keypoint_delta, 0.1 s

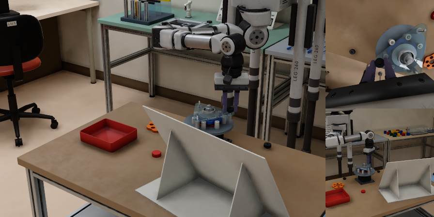R 220 671 1525, 0 100 0, -100 0 6, 24. Base. Camera 1591, -1 40 92, 100 1 0

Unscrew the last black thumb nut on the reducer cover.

R500497499475500508524500492 B500500500
